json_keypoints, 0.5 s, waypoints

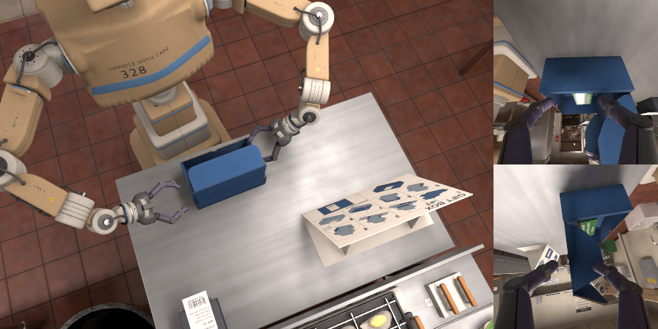R 472 -119 1006, 5 85 -52, -97 17 20, 54, tips 0 -36 146, 0 35 147. L 424 179 922, -9 -70 -71, 99 -12 -1, 70, tips 0 43 146, 0 -43 147. Base. Camera 783 -83 2081, -27 17 -95, 50 87 1
{"right": {"points": [466.3, -221.7, 1068.7, 507.6, -125.7, 999.1, 436.3, -113.0, 1013.6], "thumb": [0.0, -35.7, 145.6], "index": [0.0, 34.8, 146.8]}, "left": {"points": [434.7, 263.2, 1006.6, 468.3, 173.6, 921.4, 379.3, 184.4, 922.1], "thumb": [0.0, 43.5, 145.7], "index": [0.0, -42.8, 146.7]}, "base": [0.0, 0.0, 0.000]}

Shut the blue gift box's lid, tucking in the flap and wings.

{"right": {"points": [482.9, -232.8, 1069.3, 508.8, -121.1, 1018.3, 454.8, -110.5, 1067.0], "thumb": [0.0, -35.5, 145.6], "index": [0.0, 34.9, 146.6]}, "left": {"points": [433.2, 263.0, 1006.5, 466.7, 173.3, 921.3, 377.5, 184.5, 921.8], "index": [0.0, -42.0, 146.3]}}
